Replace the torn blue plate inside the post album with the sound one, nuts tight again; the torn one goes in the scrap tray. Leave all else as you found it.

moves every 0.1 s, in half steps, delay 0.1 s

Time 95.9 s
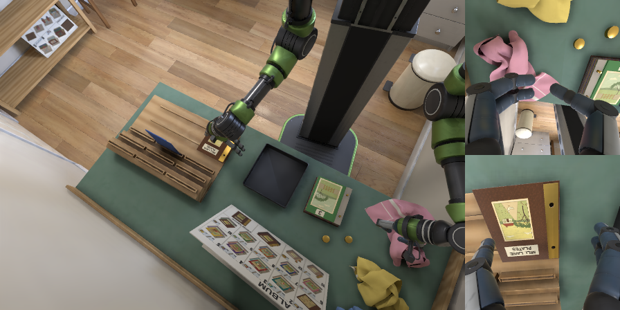C569 R470741349502600502586500449126t500415640i512584641m488584641e534664407 L604725262500600500410500543021t500519629i512481631m488481630e629663340

R633478426499498499500
R633482423499496499500
R633484420499494499500
R633486418499492499500
R624486420499490499500
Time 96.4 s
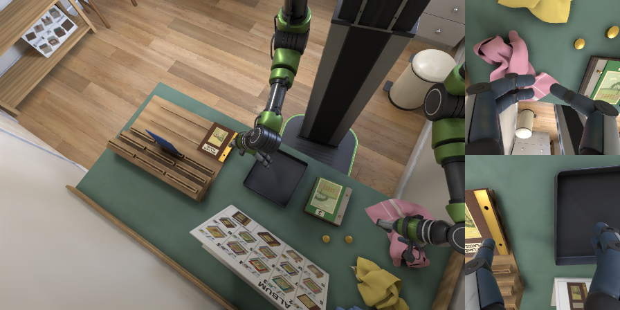C569 R497736332501600502587500451126t500415640i512584641m488584641e529665405 L604725261500600500410500543021t500519629i512481631m488481630e629663340

R611488426499490499500
R589490441499492499500
R563492457499494499500
R548494467
R544494468499496499500
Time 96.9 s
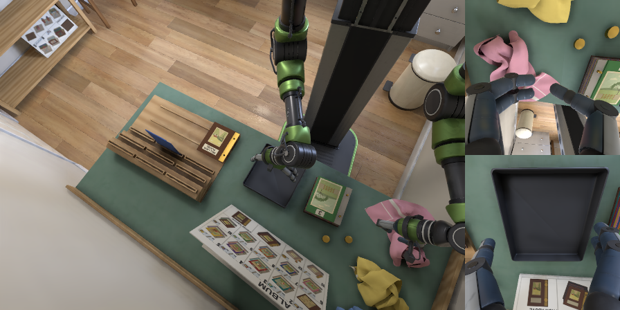C569 R517734318500600501590501457126t500415640i512584641m488584641e528665395 L604725261500600500410500543021t500519629i512481631m488481630e629663340

R559494458499496499500
R582492445499494499500
R605490432
R621492425
R631492427500500500500
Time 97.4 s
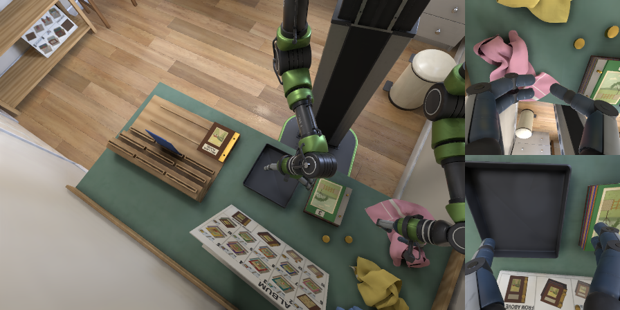C569 R531733308500600501591500459126t500415640i512584641m488584641e531664382 L604725261500600500410500543021t500519629i512481631m488481630e629663340

R638494432500502500500
R633494442500504500500
R623498451499506499500
R595506465499506499500
R559520482
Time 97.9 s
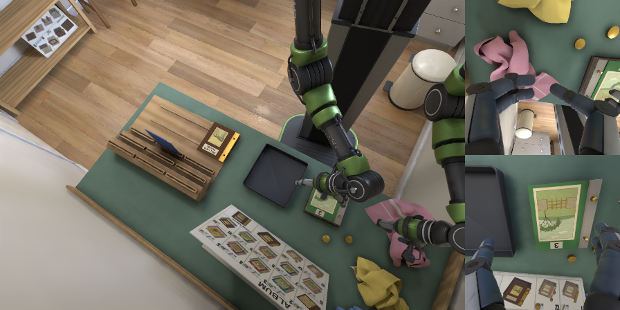C569 R560733293499600500590501457126t500415640i512584641m488584641e543657363 L604725261500600500410500543021t500519629i512481631m488481630e629663340

R526522493
R507516499
R501508501
hold
hold
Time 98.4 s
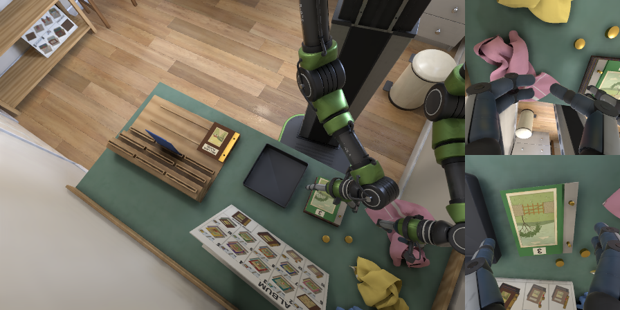C569 R563736292500600500590500456126t500415640i512584641m488584641e545655360 L604725261500600500410500543021t500519629i512481631m488481630e629663340

hold
R499514501499500499500t500503502i500497502m500496502
R499530501i500498501m500497501
R499542501497500497500i500497502m500497502
R499542501t500502501
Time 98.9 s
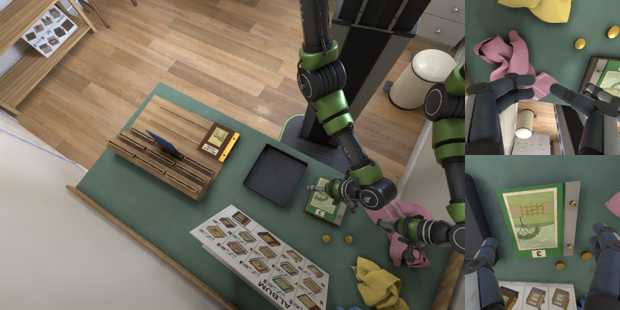C569 R563740292501600500590499456126t500418641i512582642m488581642e546654359 L604725261500600500410500543021t500519629i512481631m488481630e629663340

R497538503t500505502i500496502m500496502
R497530503t500501500i500499500m500499500
R500518503t500499500
R500508503
Ri500501500m500501500
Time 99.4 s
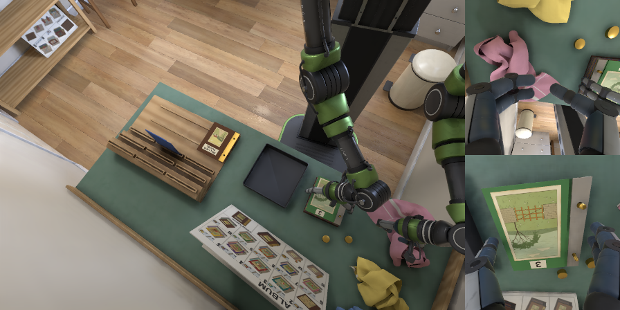C569 R563746292501600499590498456126t500418642i512580643m488580643e546653356 L604725261500600500410500543021t500519629i512481631m488481630e629663340

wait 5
R497498503
hold
hold
hold
Rt500506503i500496502m500496502
Rt500514504i500488504m500488504
Rt500514503
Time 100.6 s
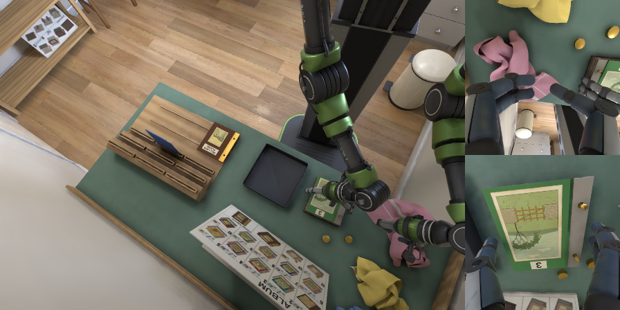C569 R563746292501600499590498456126t500421643i512579644m488579644e546653357 L604725261500600500410500543021t500519629i512481631m488481630e629663340

Rt500510501i500491502m500491502
Rt500501500i500497501m500498501
Rt500504502i500495502m500495502
Rt500508504i500493503m500492503
Rt500510504i500492503
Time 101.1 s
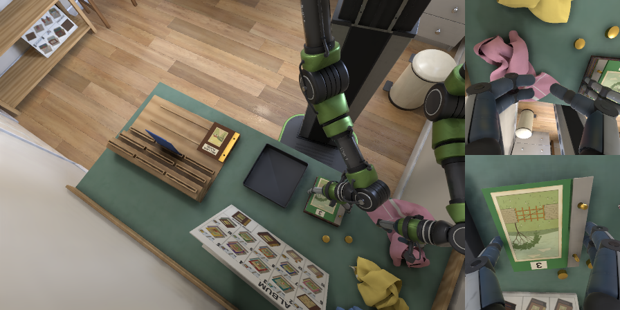C569 R563746292501600499590498456125t500429645i512571646m488571646e546653357 L604725261500600500410500543021t500519629i512481631m488481630e629663340

R497498503t500510503
hold
Rm500492502
Ri500492502
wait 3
R500496503
R500492503
R500488503
R499486501
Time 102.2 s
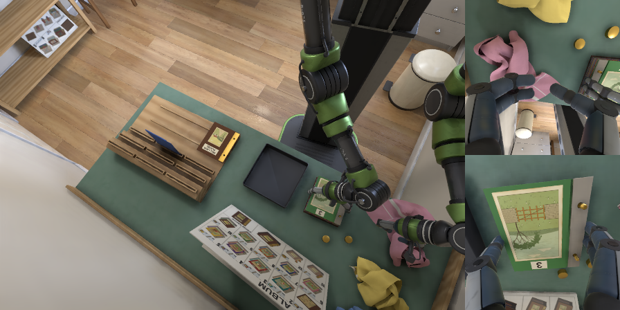C569 R563745292501600499590498456124t500430646i512571646m488571646e546654357 L604725261500600500410500543021t500519629i512481631m488481630e629663340

R499484501
R499482501
R500480503
R498478504
R500478503
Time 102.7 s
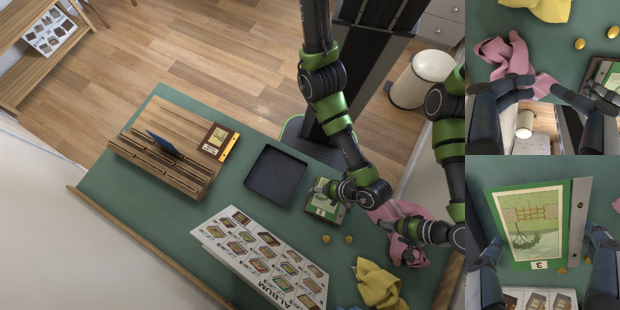C569 R563741292501600499590498456124t500430646i512571646m488571646e545655359 L604725261500600500410500543021t500519629i512481631m488481630e629663340

R500480503
hold
R499492501
hold
hold
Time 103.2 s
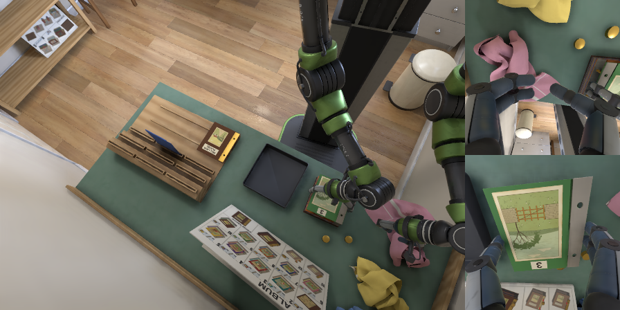C569 R563739292501600499590498456124t500430646i512571646m488571646e545655360 L604725261500600500410500543021t500519629i512481631m488481630e629663340

hold
R487494506500498500500
R473490511
R452486519500496500500
R434482525500494500500
R415478531500494500500
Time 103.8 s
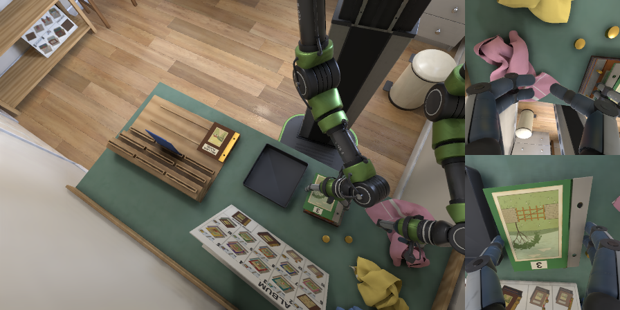C569 R557738294501600499591498458124t500430646i512571646m488571646e541658365 L604725261500600500410500543021t500519629i512481631m488481630e629663340

R402478537
R396478543500496500500
R394480547
R393482551
R394486553
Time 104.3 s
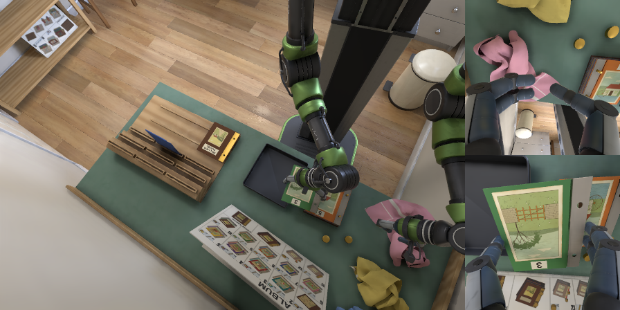C569 R534733304502600499592498461124t500430646i512571646m488571646e532663379 L604725261500600500410500543021t500519629i512481631m488481630e629663340

R401490552501502501500
R411492548501504501500
R429494540
R446496533499504501500
R465498524
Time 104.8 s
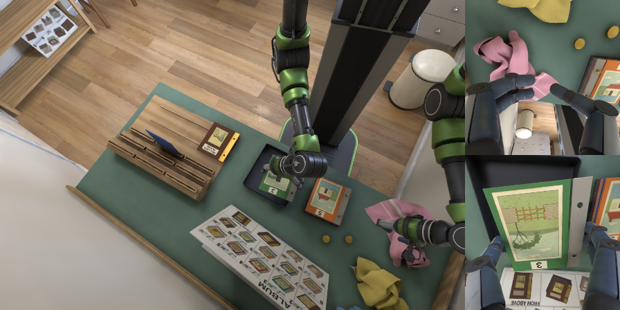C569 R519732312502600500591498459124t500430646i512571646m488571646e528665390 L604725261500600500410500543021t500519629i512481631m488481630e629663340

R474498518
R471498521501502501500
R460498528
R443498538500504500500
R428500549500506500500
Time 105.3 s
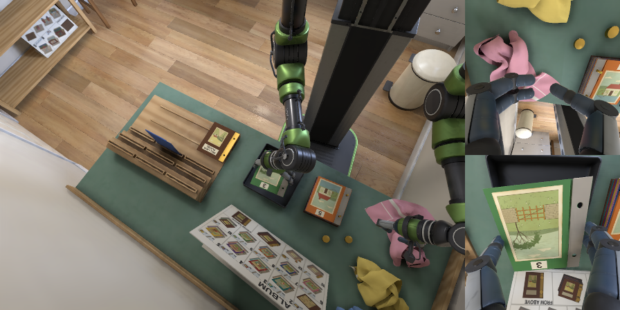C569 R511732317502600500591498458124t500430646i512571646m488571646e528665395 L604725261500600500410500543021t500519629i512481631m488481630e629663340

R415502558
R407502565500506500500
R405504567500506503500
R403506569500506503500
R403506569500506503500
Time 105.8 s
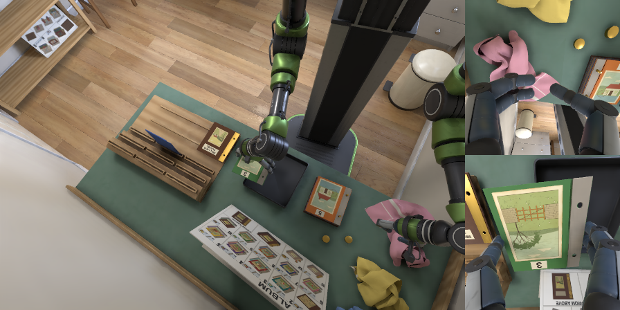C569 R490733331502600500588498453124t500430646i512571646m488571646e529665404 L604725261500600500410500543021t500519629i512481631m488481630e629663340

R404506570501506501500
R404506570501506501500
R404508570
R404508570500504503500
R404508570500504503500
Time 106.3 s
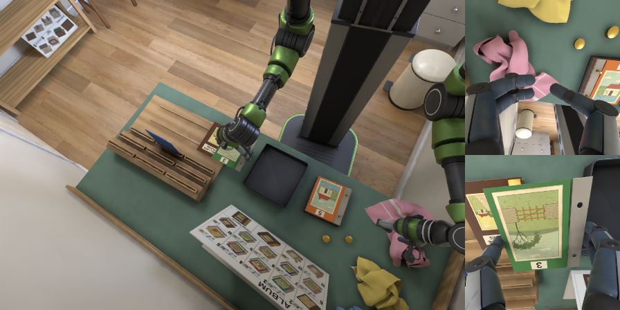C569 R471734345503600500587498450124t500430646i512571646m488571646e533664407 L604725261500600500410500543021t500519629i512481631m488481630e629663340

R403510569
R403510569
R402510567
R402512567
R402512564
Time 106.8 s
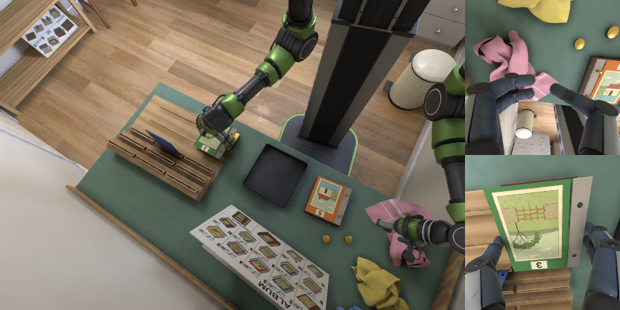C569 R453737358502600500586498449124t500430646i512571646m488571646e533665402 L604725261500600500410500543021t500519629i512481631m488481630e629663340

R402514564
R400514563
R399516561
R402516556
R410518552
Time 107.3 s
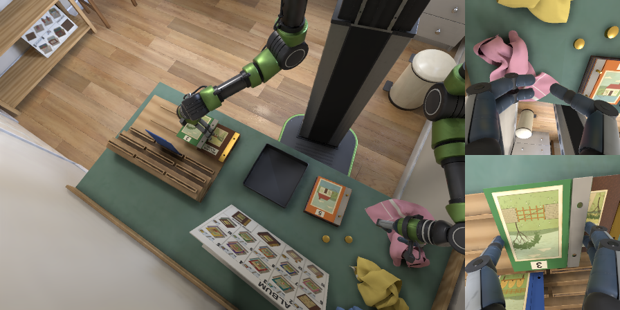C569 R433740371502600500586498449124t500430646i512571646m488571646e524665396 L604725261500600500410500543021t500519629i512481631m488481630e629663340

R429524540t500510503i500493502
R450530529
R474532516
R488530508
R497528503
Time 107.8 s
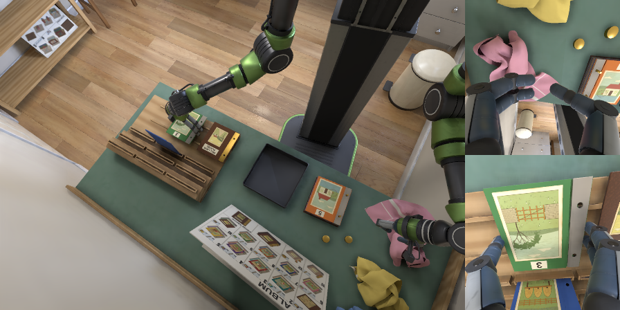C569 R422746377502600500586498449124t500430646i512571646m488571646e515664394 L604725262500600500410500543021t500519629i512481631m488481630e629663340

R500524500
R501516501
R501508501
hold
hold
hold
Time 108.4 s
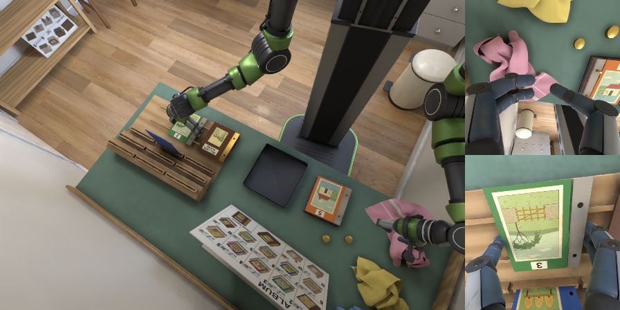C569 R422749377501600500586499449125t500430645i512572646m488572646e514664393 L604725261500600500410500543021t500519629i512481631m488481630e629663340

Rt500505501i500496501m500496501
Rt500499500i500499500m500499500
Rt500498500i500501500m500501500
Rt500497500i500503500m500503500
Rt500497500i500504500m500504500
Rt500492497i500507497m500507497
Rt500489495i500507497m500507497
Rt500489494i500505497m500505497
hold
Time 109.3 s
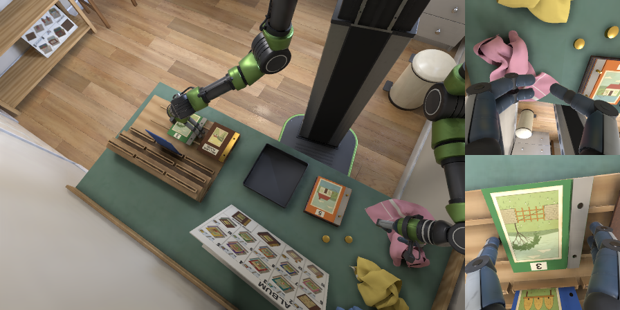C569 R422750377501600500586499449126t500416640i512581643m488581643e514664393 L604725261500600500410500543021t500519629i512481631m488481630e629663340

Rt500500499
Rt500502502
Rt500503502
R501490501
R501474501
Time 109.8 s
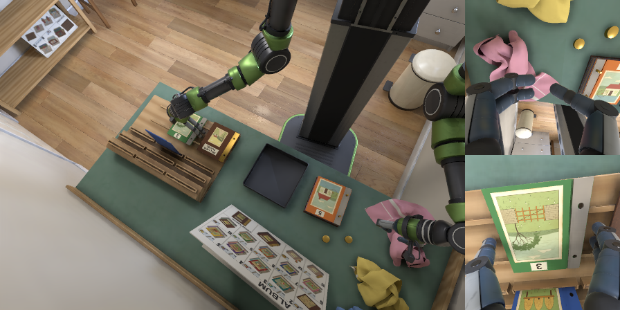C569 R422749377502600500586499449126t500417641i512582642m488582642e514664393 L604725261500600500410500543021t500519629i512481631m488481630e629663340

R516462491
R542460472
R575466449
R603474432501502499500
R620480421
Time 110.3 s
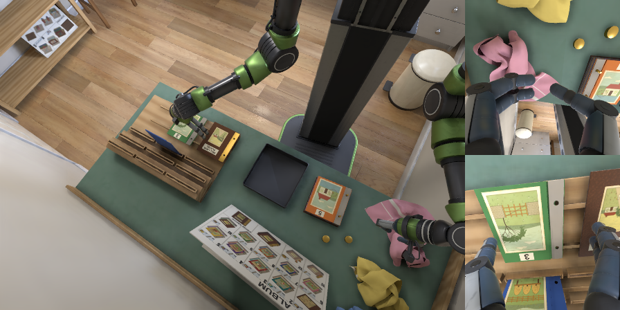C569 R432743370501600500586499449126t500418641i512582642m488582642e522665395 L604725262500600500410500543021t500519629i512481631m488481630e629663340

R627484417499504499500
R632486419
R632488419
R633488420
R634488422499500499500
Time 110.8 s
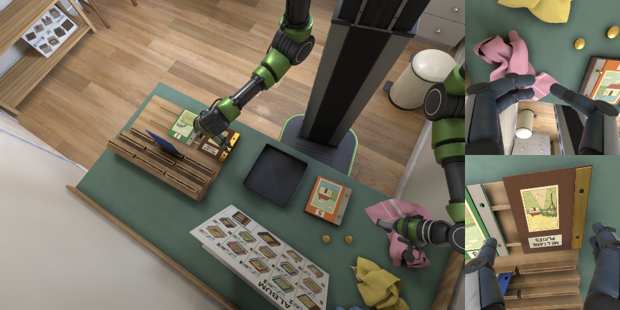C569 R458740352501600500585499448126t500418641i512582642m488582642e532665402 L604725261500600500410500543021t500519629i512481631m488481630e629663340

R636488421
R634488419499498499500
R636488421499496499500
R634488419499494499500
R630488420499492499500
